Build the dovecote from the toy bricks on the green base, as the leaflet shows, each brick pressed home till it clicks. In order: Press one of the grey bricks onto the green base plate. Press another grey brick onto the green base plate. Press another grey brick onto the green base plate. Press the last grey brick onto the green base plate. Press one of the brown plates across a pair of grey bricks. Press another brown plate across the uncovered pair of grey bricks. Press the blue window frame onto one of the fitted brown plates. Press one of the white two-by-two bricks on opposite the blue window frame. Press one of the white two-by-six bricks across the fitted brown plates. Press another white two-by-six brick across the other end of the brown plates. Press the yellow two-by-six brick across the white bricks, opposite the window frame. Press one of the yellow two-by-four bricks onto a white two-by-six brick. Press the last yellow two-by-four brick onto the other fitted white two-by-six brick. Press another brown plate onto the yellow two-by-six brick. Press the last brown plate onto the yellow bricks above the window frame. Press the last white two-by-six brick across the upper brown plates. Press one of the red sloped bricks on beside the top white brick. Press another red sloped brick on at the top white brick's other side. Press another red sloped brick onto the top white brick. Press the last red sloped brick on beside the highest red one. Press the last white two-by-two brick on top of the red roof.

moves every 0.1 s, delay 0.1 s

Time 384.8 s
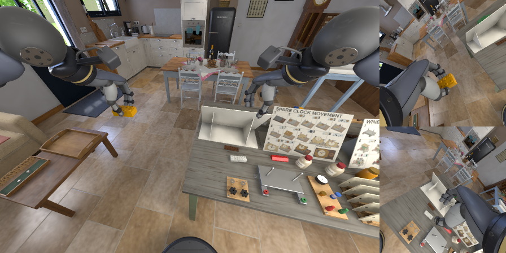C544 R551560331500600500486500599042t515518624i524576625m506575625r490541566l479539559e625534273 L449560330500600500486500401025t515474624i524433625m506434625r490457556l478459551e375533271 E500543

Rt500497501i499505502m500496498
Rt500488501i497515502m499483488
Rt500478501i495520501m499470469
Rt500476499i494523498m500475459
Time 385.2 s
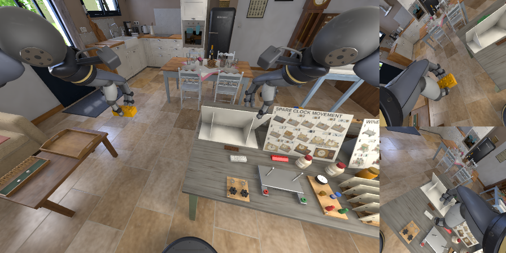C544 R551560331500600500486500599049t515511625i522586627m506563617r490541566l479539559e625534273 L449560330500600500486500401025t515474624i524433625m506434625r490457556l478459551e375533272 E500543

Rt500482497i494516496m501486467
Rm501497484
Ri498503499m500499493
Rm500501495
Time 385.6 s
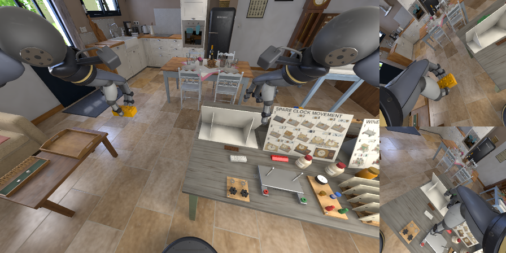C544 R551560331500600500486500599070t515489623i515606623m506543579r490541566l479539559e626534273 L449560330500600500486500401025t515474624i524433625m506434625r490457556l478459551e375533272 E500543

hold
hold
hold
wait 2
R504515509500502500500t500504501i500495501
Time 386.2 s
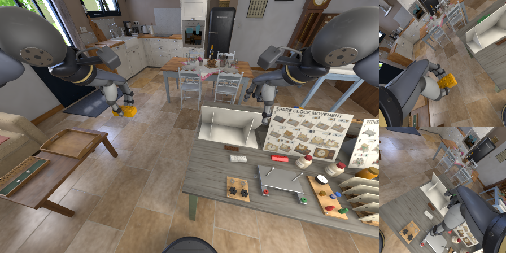C544 R551560331500600500486500599072t515488623i515606624m506544574r490541566l479539559e625534273 L449560330500600500486500401025t515474624i524433625m506434625r490457556l478459551e375533272 E500543

R508531520500503500500t500515501i500484501
R512544528500505500500t500516499i500483498
R514550531500506500500t500514495i500486492
R514553532500506500500t500512487i500487483e501519506
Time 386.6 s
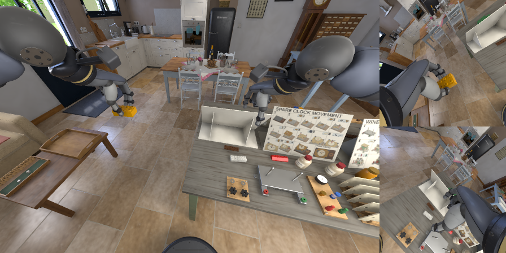C544 R554571338500600500490500599051t515501624i515591624m506544574r490541566l479539559e626539275 L449560330500600500486500401025t515474624i524433625m506434625r490457556l478459551e375534272 E500543

R514553531501506500500t501511485i501489486e499518507
R513554531501506500500t500505491i500497493e497517509
R513555531501506500500t500503495
R513555531501506500500t500506497i500497498m500500499r500500499l500500499
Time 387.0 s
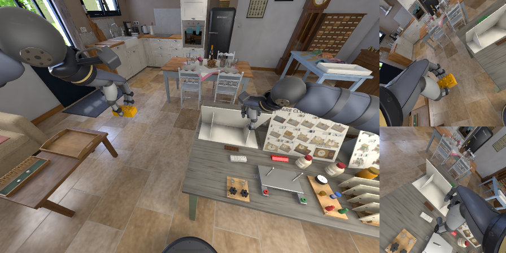C544 R561596353500600499500501600031t516515609i516578609m506544574r490541566l479539559e625549280 L449559330500600500486500401025t515474624i524433625m506434625r490457556l478459551e375533272 E500543

R513555530501506500500t501503498i501498499m500499500r500499500l501500500
R512555529501506500500t500504500i500496499m500500499r500500499l500500499
R512556528501506500500t500499499i500501500m500500501r500500501l500500501e488520515
R511556527501506501500e485520517
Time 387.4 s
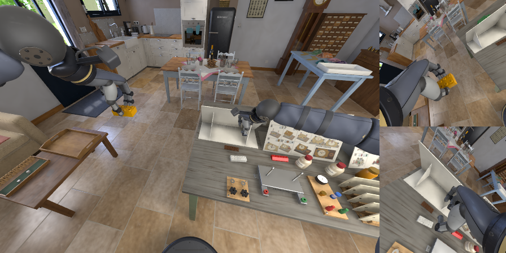C544 R565617364500600500507500600026t516519607i516575607m506544574r490540566l479539559e622556284 L449559330500600500486500401025t515474624i524433625m506434625r490457556l478459551e375533271 E500543

R511557527501506500500t500499499i500501500e482523518
R511558525501506500500e480527518
R509558523501506500500
R508557519501506500500
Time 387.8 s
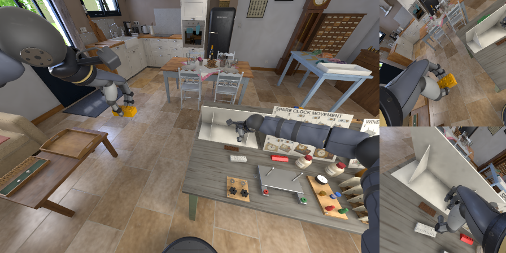C544 R571645377500600500517500599027t516518606i516576607m506544575r490540567l479539560e612569293 L449560330500600500486500401025t515474624i524433625m506434625r490457556l478459551e375533271 E500543

R506553515501505500500
R504543509501504500500
R501532504501503500500e484517507
R500517502
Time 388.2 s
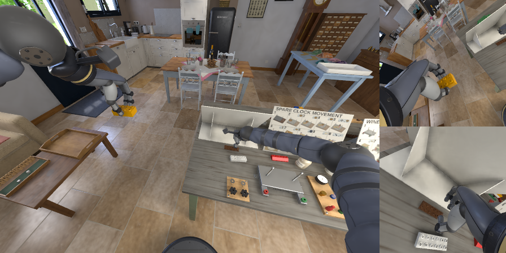C544 R573666382500600499523501597027t516518606i516576607m506544575r490540567l479539560e604579297 L449559330500600500486500401025t515474624i524433625m506434625r490457556l478459551e375533271 E500543

R500506501
R500500500
hold
hold
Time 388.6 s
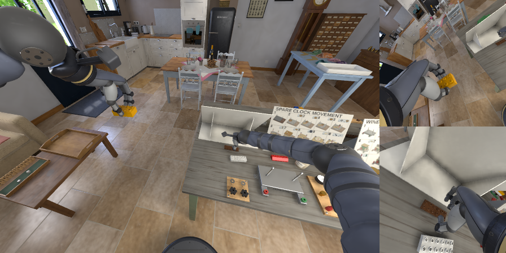C544 R573669382500600500524500597027t516518606i516576607m506544575r490540567l479539560e603580297 L449560330500600500486500401025t515474624i524433625m506434625r490457556l478459551e375533272 E500543

hold
R499508501
R498516502
R498521502
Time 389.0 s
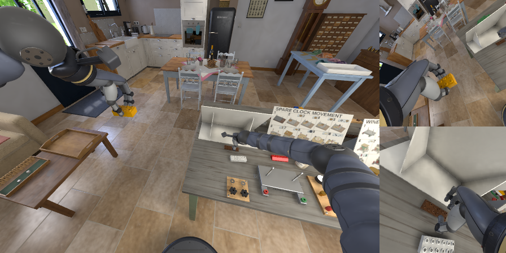C544 R573672382500600500524500597027t516518606i516576607m506544575r490540567l479539560e601583298 L449560330500600500486500401025t515474624i524433625m506434625r490457556l478459551e375534272 E500543

R499521501
R500520500
R500515500t500503500i500496500
R500509500t501504500i501495500
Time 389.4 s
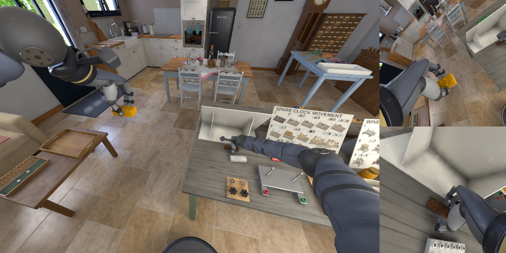C544 R572680383500600500524500597026t516519606i516575607m506544575r490540567l479539560e597588298 L449560330500600500486500401025t515474624i524433625m506434625r490457556l478459551e375533271 E500543

Rt501504500i501495500
R500501500t501503500i501495500
Ri500495500
Ri500496500
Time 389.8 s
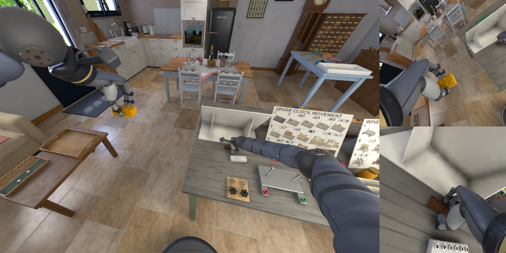C544 R572681383500600500524500597019t517523606i517569607m506544575r490540567l479539560e596588298 L449560330500600500486500401025t515474624i524433625m506434625r490457556l478459551e375533272 E500543

Rt500503500i500496500
Rt500501500i500499500r500500499
Rt500504499i501496499m500500497r500500497l500500498
Rt500507498i501493497l501500497
Rt500508497i501492496m500500497r500500497
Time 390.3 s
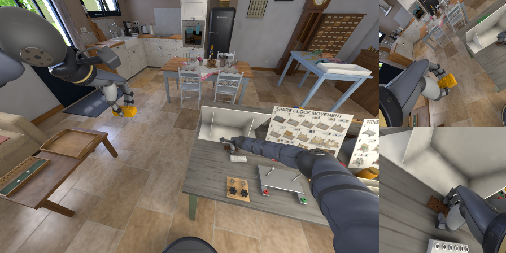C544 R572681383500600500524500597016t517524606i517567607m506544572r490540564l479539558e596588298 L449560330500600500486500401025t515474624i524433625m506434625r490457556l478459551e375534272 E500543

Rt501509497i502490496m500500497r500500497l501501497
Rm500500497
R500498500m500500497r500500497l500500498
R500486499m500500497r500500497l500500498
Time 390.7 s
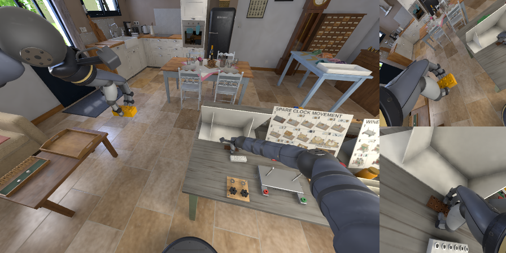C544 R572681383500600500524500597015t517525607i518567607m506544569r490540561l479540555e596588298 L449560330500600500486500401025t515474624i524433625m506434625r490457556l478459551e375534272 E500543

R499470498500499500500e516480499
R497455494500497500500m500500497r500501497l500501498e523471497
R495447488499495500500e527467493
R494443483499495500500m500500497l500501498e529467488
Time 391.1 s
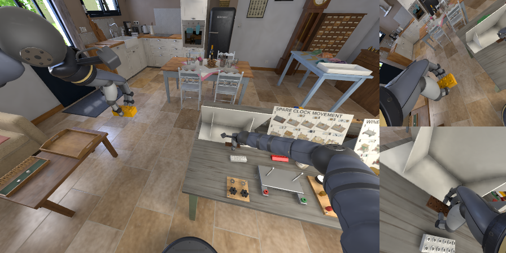C544 R571667381500600500521500598015t518525607i518567607m506544566r491541558l479540553e602581297 L449560330500600500486500401025t515474624i524433625m506434625r490457556l478459551e375533271 E500543

R493442480500495500500m500501498r499501498e527469486
R491443478500494500500e524469485
R491443477499494500500
R490444476499495500500 Lt503467487i497518494m499517493
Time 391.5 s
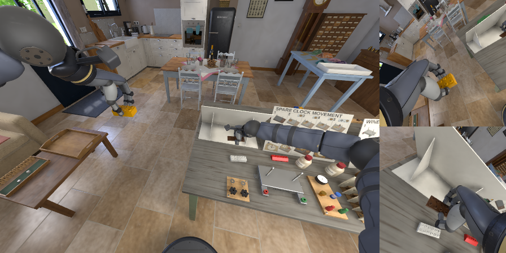C544 R568639371501600501512499599016t518525607i518567608m506545563r490542556l478541551e616564290 L449560330500600500486500401025t515474624i524433625m506434625r490457556l478459551e375533271 E500543

R490444475499495500500
R489444474499494500500
R489444473499494500500e512476484 Le500500500
R489445473499495501500e510475485
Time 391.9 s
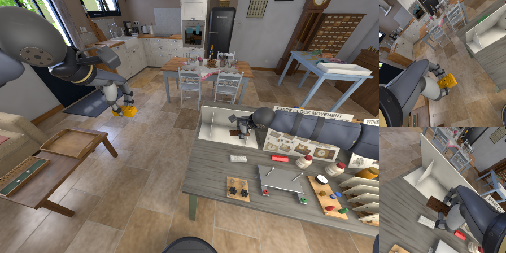C544 R564619361501600501506499600016t518525607i518567608m506545563r490542556l478541551e622558284 L449560330500600500486500401025t515474624i523433625m506434625r490457556l478459551e375533272 E500543

R489445473499495501500
R489445472499494500500
R489445472499494500500
R488446471499495500500
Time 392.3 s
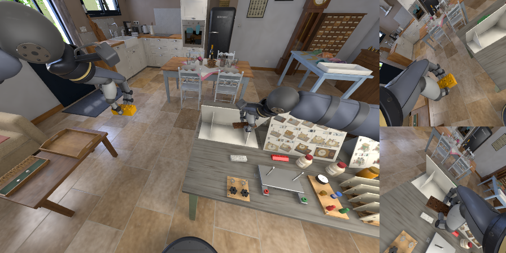C544 R559592348500600500497500600016t518525607i518567608m506545563r490542556l478541551e626546276 L449558330500600500486500401025t515474624i523433625m506434625r490457556l478459551e376533272 E500543

R488446471499495500500
R488446471499494500500e500477493
R488448472499494500500
R489453474499495500500
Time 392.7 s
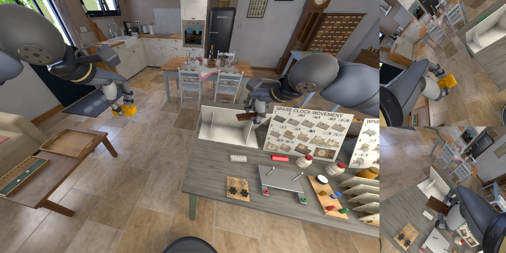C544 R555573337500600500490500600016t518525607i518567608m506545563r490542556l478541551e627541274 L449559330500600500486500401025t515474624i523433625m506434625r490457556l478459551e375534272 E500543

R491463478499496500500
R495478488
R498492497
hold
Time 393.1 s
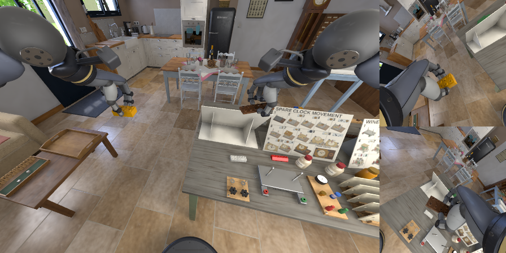C544 R552560330500600500486500599016t518525607i518567608m506545563r490542556l478541551e626535273 L449560330500600500486500401025t515474624i523433625m506434625r490457556l478459551e375533272 E500543

hold
B500500501
B500500504
B500500510
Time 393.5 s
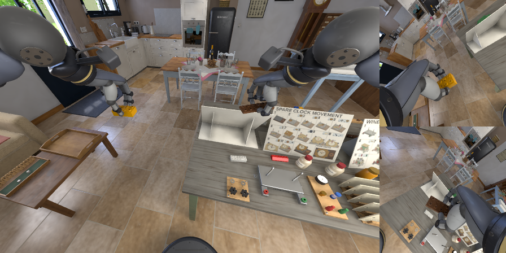C544 R552560330500600499486501599016t518525607i518567608m506545563r490542556l478541551e626534273 L449560330500600500486500401025t515474624i523433625m506434625r490457556l478459551e375533272 E500543

B500500517
B500500525
B500500532
L498500499 B500500538
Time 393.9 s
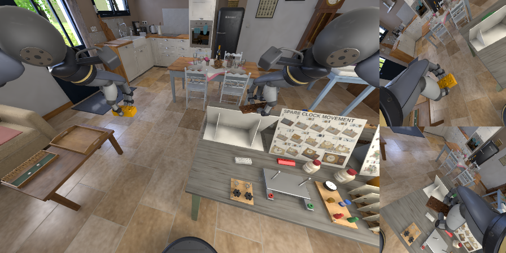C544 R552560330500600499486501599016t518525607i518567608m506545563r490542556l478541551e626534273 L449560330500600500486500401025t515474624i523433625m506434625r490457556l478459551e375533271 E500543

B500500544
R499499500 B500500551
B500500557
B500500561
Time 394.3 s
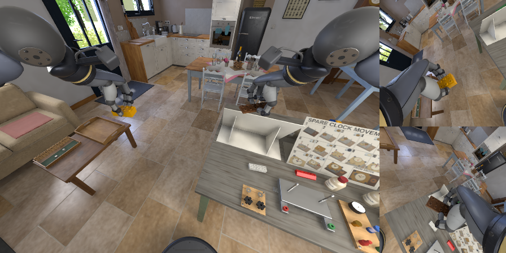C544 R552560330500600499486501599016t518525607i518567608m506545563r490542556l478541551e627534270 L449560330500600500486500401025t515474624i523433625m506434625r490457556l478459551e376534274 E500543

R499500500 B500500566
B500500570
R499500499 B500500575
L499500499 B500500578
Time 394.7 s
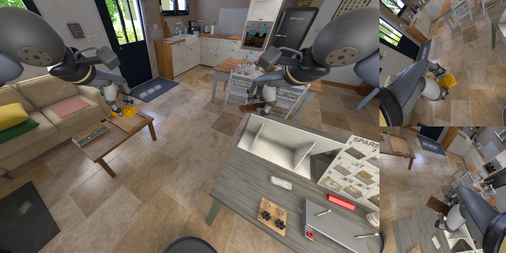C544 R551560330500600499486501599016t518525607i518567608m506545563r490542556l478541551e625534273 L449560330500600500486500401025t515474624i523433625m506434625r490457556l478459551e375534271 E500543

Lt502467487 B500500581
B500500582
B500500584
B500500585
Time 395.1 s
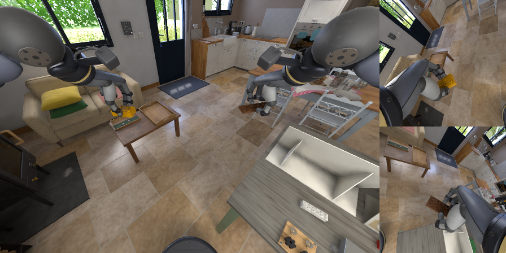C544 R551560330500600499486501599016t518525607i518567608m506545563r490542556l478541551e626534273 L448560330500600500486500401025t514474624i523433625m506433626r490457556l478459551e375534271 E500543

B500500586
B500500586
B500500585
B500500583
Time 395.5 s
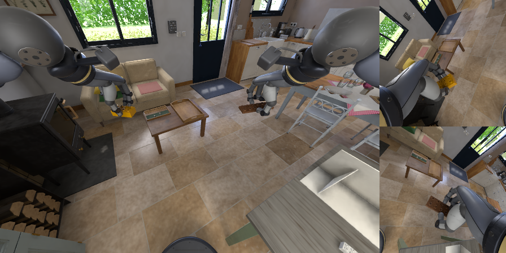C544 R551560330500600499486501599016t518525607i518567608m506545563r490542556l478541551e627534269 L448560330500600500486500401025t513474624i523433625m506433626r490457556l478459551e377534275 E500543

B500500581
B500500579
B500500575
B500500571
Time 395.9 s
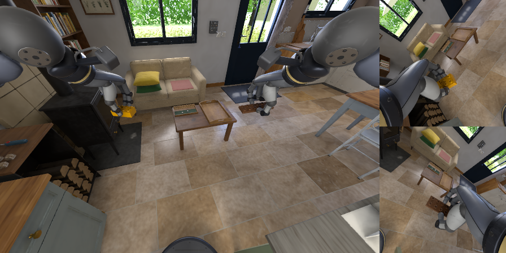C544 R551560330500600499486501599016t518525607i518567608m506545563r490542556l478541551e626534273 L448560330500600500486500401025t513474624i523433625m506433626r490457556l478459551e375534271 E500543

B500500567
B500500562
B500500557
L501499500 B500500551
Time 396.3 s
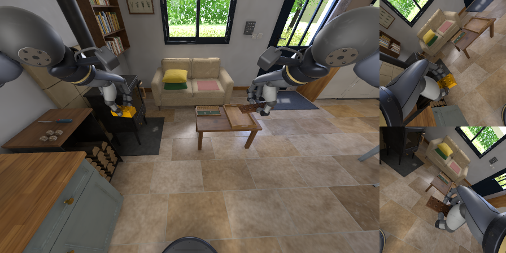C544 R551560330500600499486501599016t518525607i518567608m506545563r490542556l478541551e626534273 L448560330500600500486500401025t513474624i523433625m506433626r490457556l478459551e375534271 E500543

B500500545
B500500538
L501500500 B500500532
R502500500 B500500525
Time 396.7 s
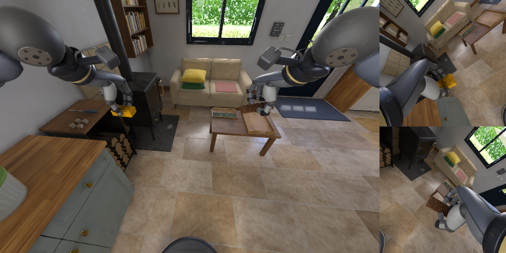C544 R551560330500600499486501599016t518525607i518567608m506545563r490542556l478541551e626534272 L449559330500600500486500401025t513474624i523433625m506433626r490457556l478459551e376534273 E500543

L501500500t505467487i499517494m499518492 B500500518
R501500499 B500500511
R501500499 L502500500 B502500505
B511500501
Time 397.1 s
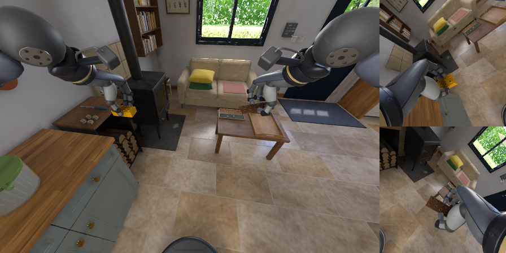C544 R552560330500600499486501599016t518525607i518567608m506545563r490542556l478541551e626534273 L449560330500600500486500401025t514474624i524434625m506433626r490457556l478459551e375534272 E500543

B523500499
B529500499
B524500500
B512500500
